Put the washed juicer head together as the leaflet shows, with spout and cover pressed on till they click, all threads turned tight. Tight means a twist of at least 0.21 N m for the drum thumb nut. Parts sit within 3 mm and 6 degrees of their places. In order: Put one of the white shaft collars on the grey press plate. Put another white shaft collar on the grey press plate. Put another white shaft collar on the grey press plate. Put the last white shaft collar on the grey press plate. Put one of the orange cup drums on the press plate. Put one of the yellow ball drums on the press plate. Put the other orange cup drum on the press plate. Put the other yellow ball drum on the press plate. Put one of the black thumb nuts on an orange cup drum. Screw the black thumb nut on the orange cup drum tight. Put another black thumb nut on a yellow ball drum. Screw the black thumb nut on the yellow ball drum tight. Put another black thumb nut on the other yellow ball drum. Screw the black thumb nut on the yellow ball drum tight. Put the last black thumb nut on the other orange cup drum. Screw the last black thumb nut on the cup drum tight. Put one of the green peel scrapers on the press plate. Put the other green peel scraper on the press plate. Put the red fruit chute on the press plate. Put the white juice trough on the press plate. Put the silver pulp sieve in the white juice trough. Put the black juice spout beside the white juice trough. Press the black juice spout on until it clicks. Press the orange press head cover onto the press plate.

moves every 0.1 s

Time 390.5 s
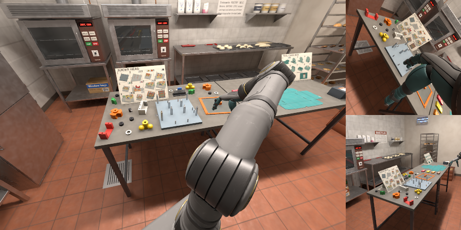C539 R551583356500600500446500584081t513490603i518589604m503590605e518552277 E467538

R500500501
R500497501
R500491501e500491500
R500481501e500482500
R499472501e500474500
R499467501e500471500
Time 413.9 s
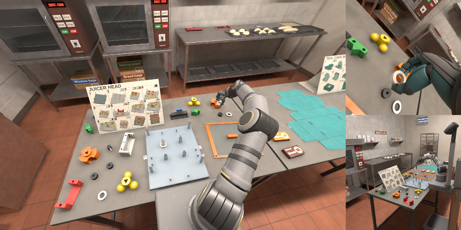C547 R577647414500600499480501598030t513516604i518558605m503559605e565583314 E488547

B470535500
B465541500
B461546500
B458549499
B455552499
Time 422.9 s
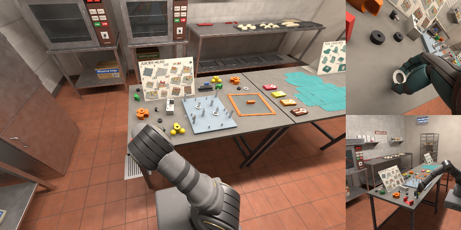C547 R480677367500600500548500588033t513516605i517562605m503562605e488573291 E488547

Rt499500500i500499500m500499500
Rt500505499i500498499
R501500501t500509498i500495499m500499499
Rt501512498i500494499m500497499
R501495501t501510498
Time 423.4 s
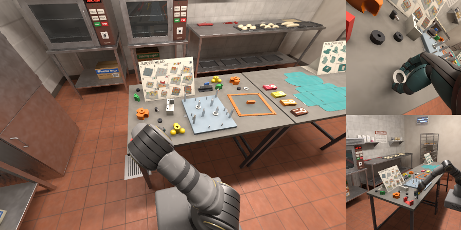C547 R480677367500600500548500588031t513517604i518561605m503561605e488573291 E488547

R501487501t501511498i500492498m500495499e509491500
R501481500
R501479500
R501483500
hold
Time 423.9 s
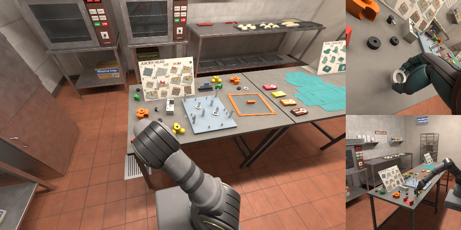C547 R480670367500600500547500588030t513517604i518560605m503560605e491569290 E488547

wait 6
R501499501
hold
hold
R513494504500497500500
R525488508500494500500
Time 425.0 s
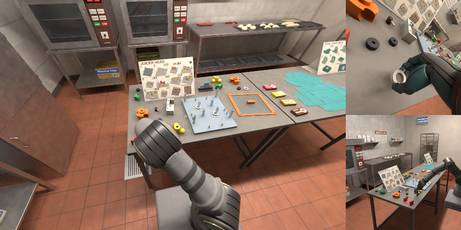C547 R482669367500600500546500589030t513517604i518560605m503560605e492568290 E488547

R543481513500490500500
R554476517500488500500
R562472519500486500500
R565470521500485500500
R566470523500484500500
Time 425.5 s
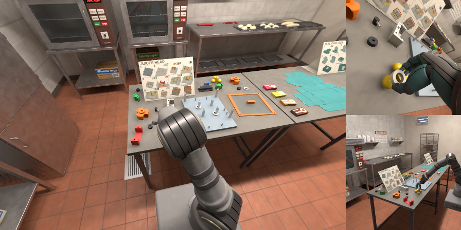C547 R503659374500600500530500595030t513517604i518560605m503560605e505560291 E488547

R566470524500484500500
R565470526500484500500
R565470528500484499500
R566473532501484499500e559498511
R567478536501483499500e557505515
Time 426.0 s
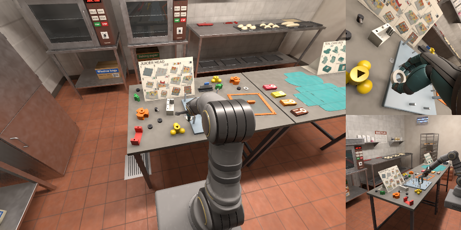C547 R527649385500600499509501600030t513517604i518560605m503560605e528555295 E488547

R565486540501482500500
R563494544501482500500
R556498550501483500500
R548502553501484500500
R534509545501487500500
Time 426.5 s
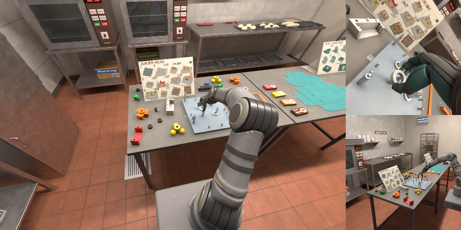C547 R548647403501600499486501599030t513517604i518560605m503560605e549564306 E488547

R521516533501491500500
R510515518501495500500
R504510509
hold
Rt502511498i499493499m501496499
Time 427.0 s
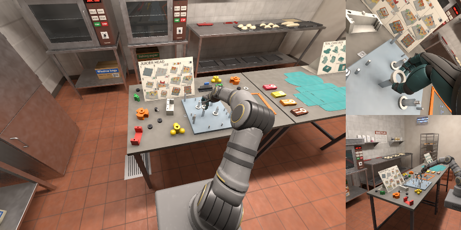C547 R552651409501600500480500598030t513517604i518560605m503560605e556572312 E488547

R500500500
hold
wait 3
R499499500
hold
hold
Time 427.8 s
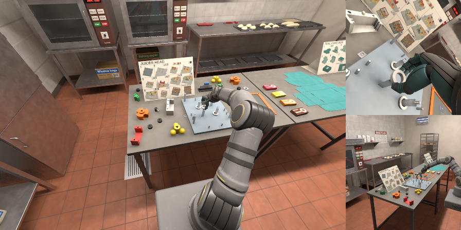C547 R552651409501600500480500598030t514517604i518560605m504560605e556572312 E488547

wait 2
R500501500500500501500
R501503499500500502500
R501509499
R501514499
R500518500
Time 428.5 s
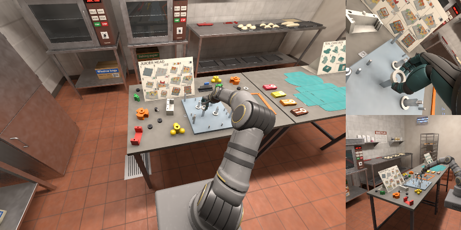C547 R552653409499600500480500598030t514517604i518560605m504560605e557573313 E488547

R500520500
R500524500
R500527500
R500531500t500511498
R500533500
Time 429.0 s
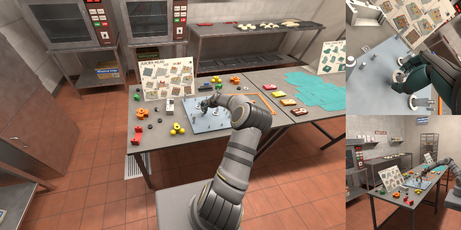C547 R552663409499600500480500598030t514517604i518560605m504560605e558577315 E488547

R500530500
R500523500
R500515500
hold
hold
